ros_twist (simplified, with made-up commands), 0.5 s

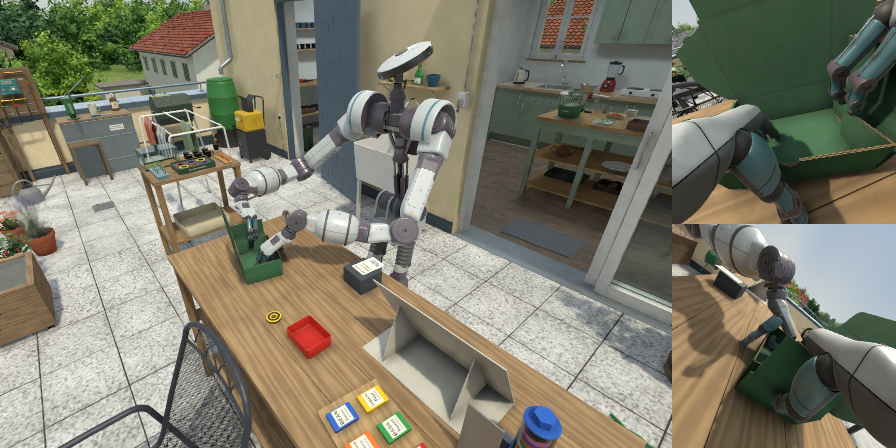R 682 -317 82, 21 25 -94, 33 89 31, 29, tips 22 35 153, 30 80 154, 7 89 154. L 698 -161 17, -7 -29 -96, -99 13 3, 85, tips 21 13 152, 21 -131 152, 9 -55 93. Base. Camera 1408 970 934, -62 -62 -49, -70 72 -2

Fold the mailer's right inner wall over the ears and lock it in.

right_twist: {linear: {x: 0.008, y: 0.027, z: 0.050}, angular: {x: 0.19, y: -0.06, z: 0.03}}
right_gripper: {position: 0.087}
right_thumb: {thumb_x: -0.001, thumb_y: -0.062, thumb_z: -0.004}
right_index: {index_x: 0.000, index_y: 0.037, index_z: 0.000}
right_middle: {middle_x: -0.002, middle_y: 0.034, middle_z: 0.000}
left_twist: {linear: {x: 0.000, y: 0.000, z: 0.000}, angular: {x: 0.00, y: 0.00, z: 0.00}}
left_gripper: {position: 0.070}
left_thumb: {thumb_x: 0.000, thumb_y: 0.000, thumb_z: 0.000}
left_index: {index_x: 0.002, index_y: -0.002, index_z: 0.000}
left_middle: {middle_x: 0.000, middle_y: 0.000, middle_z: 0.000}
cmd_vel: {linear: {x: 0.000, y: 0.000}, angular: {z: 0.000}}
